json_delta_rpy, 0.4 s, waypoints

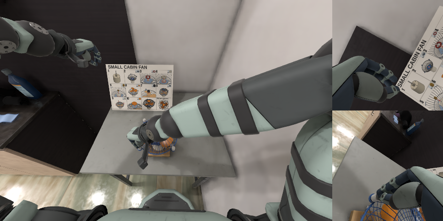R 319 117 162, -2 1 -100, 46 89 -1, 0, tips 13 38 103, 20 42 105, 5 41 104, -9 34 53. L 576 300 380, 41 9 -91, -90 22 -39, 5, tips 13 -31 105, 20 -49 106, 5 -48 106, -8 -34 55. Base. Camera 132 4 588, 66 1 -75, 2 -100 0

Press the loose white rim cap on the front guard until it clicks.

{"right": {"position": {"x": -0.6, "y": -0.6, "z": -12.4}, "thumb": {"thumb_x": 1.9, "thumb_y": 10.2, "thumb_z": -4.3}, "index": {"index_x": -2.3, "index_y": -7.9, "index_z": -3.1}, "middle": {"middle_x": -0.2, "middle_y": -4.4, "middle_z": -2.2}, "ring": {"ring_x": 0.0, "ring_y": 0.0, "ring_z": -3.2}}, "left": {"position": {"x": -0.5, "y": -0.2, "z": 0.3}, "thumb": {"thumb_x": -0.1, "thumb_y": -0.1, "thumb_z": -0.1}, "index": {"index_x": -0.6, "index_y": 0.3, "index_z": -0.3}, "middle": {"middle_x": -0.1, "middle_y": 0.1, "middle_z": -0.1}, "ring": {"ring_x": 0.0, "ring_y": -0.1, "ring_z": -0.6}}, "base": {"forward": -0.1, "left": 0.1, "turn_left": 0.0}}
